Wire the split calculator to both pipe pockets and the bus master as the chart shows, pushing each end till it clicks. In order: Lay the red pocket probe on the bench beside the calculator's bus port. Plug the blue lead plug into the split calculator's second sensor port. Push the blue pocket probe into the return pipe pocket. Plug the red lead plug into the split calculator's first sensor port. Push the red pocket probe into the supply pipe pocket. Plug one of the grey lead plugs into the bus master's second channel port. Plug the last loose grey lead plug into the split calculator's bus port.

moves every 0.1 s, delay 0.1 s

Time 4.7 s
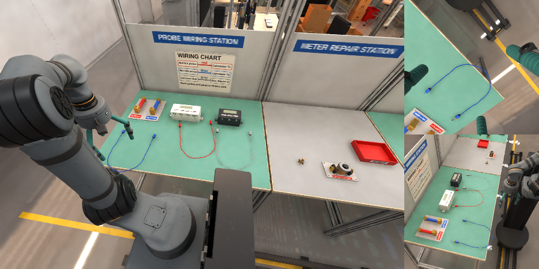C550 R415630346500600501484501401128e437541293

hold
B502500496
B506500485
B511500471
B517500457
B522501445
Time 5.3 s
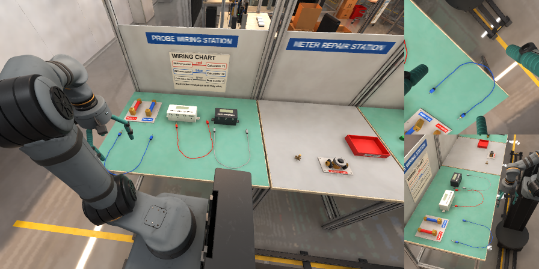C550 R415629346500600501484501401128e438541293

B526502436
B528503430
B529505427
B529507428
B527508431
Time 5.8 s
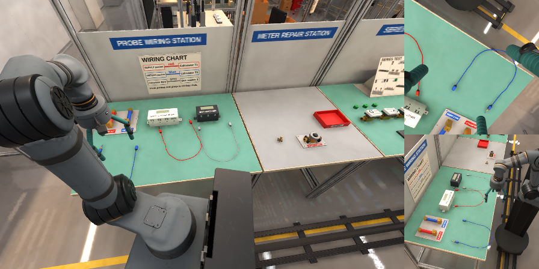C550 R415630346500600500484500401128e439541292

B524508437
B520508446
B515507458
B510505472
B505502486
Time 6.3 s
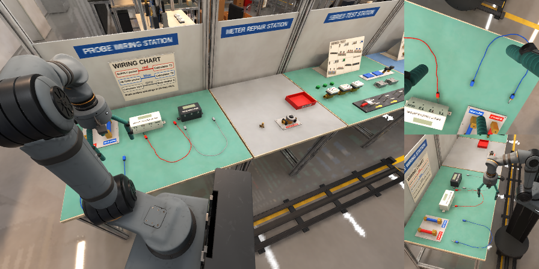C550 R416630346500600500484500401128e438541293

hold
hold
hold
hold
hold
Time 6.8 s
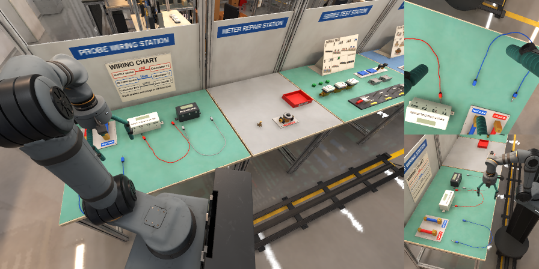C550 R415630346500600501484501401128e437541294

hold
hold
hold
R500500501
R501502504501502500500
R504505509502504499500
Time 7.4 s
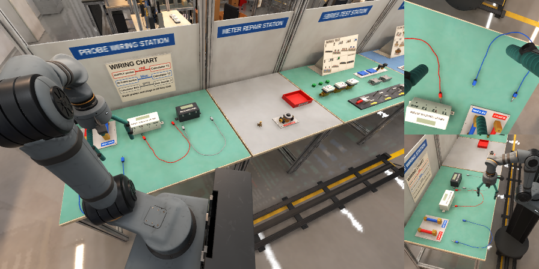C550 R415630347500600501484501401128e437541294

R506509514503507498500
R508512519504510498500
R510514524506512498500
R513516529507514498500
R514519532508516499500
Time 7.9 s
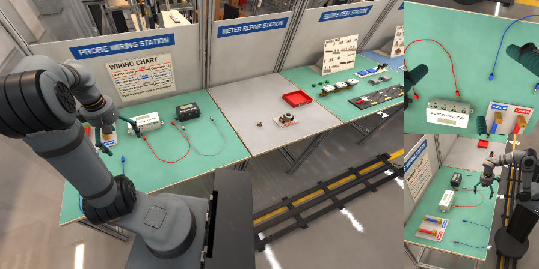C550 R420636357504600508467509406128e436541298

R515522536510518500500
R516523537511519501500
R517525538511520502500
R517527538512522504500
R515528538512523506500
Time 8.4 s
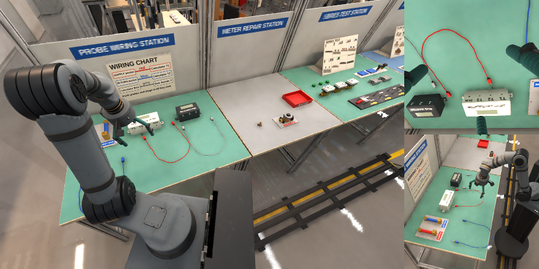C550 R429648376508597522436522426128e434544310

R513529536513523509500
R512530533513523511500e505512527
R509531529512523513500e506514528
R506531526511522516500e509515529
R503530522509522519500e511517526
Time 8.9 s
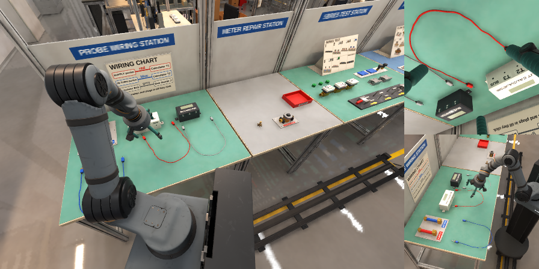C550 R435665394504592539408518465128e435551325

R499528517508522522500e512521523
R496526513507521523500e513521522
R494524508505521524500e515521523
R492522505504520526500e517522522
R490519502502519527500e518524520
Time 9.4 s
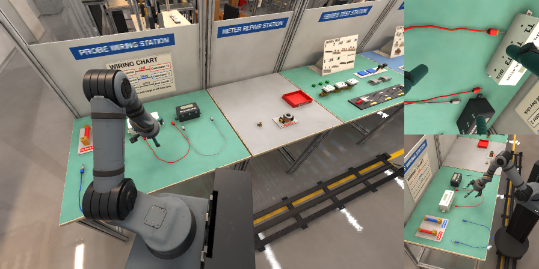C550 R434679401486584552402480505128e442561339

R488514498501517527500e518523517
R487511496500516526500
R487508495499514526500
R488505494498513525500e516521510
R489503493497511523500e515518507
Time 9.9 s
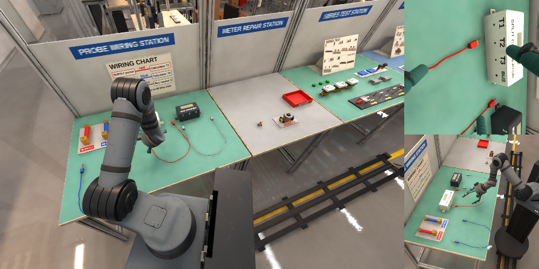C550 R428686400465572560429438532128e451573347

R489501493497509520500e512516507
R491500494497508517500
R493499495498506514500
R495498496499504511500
R496498497499503508500
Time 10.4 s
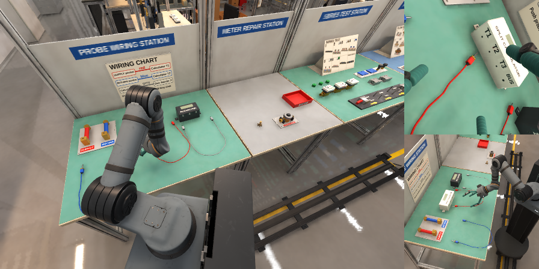C550 R423686396453561563458421545128e457582350

R498499498499502505500
hold
R500500500
hold
hold
R496508507500500500460
